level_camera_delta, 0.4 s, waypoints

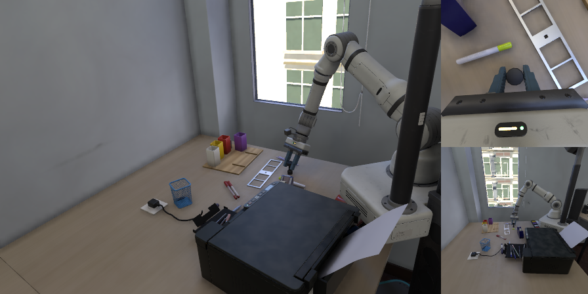R 248 741 1310, -42 87 -27, -56 -1 83, 32. Base. Camera 785, -4 43 90, 100 9 0

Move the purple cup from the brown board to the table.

R500495500500500500510 B500500500
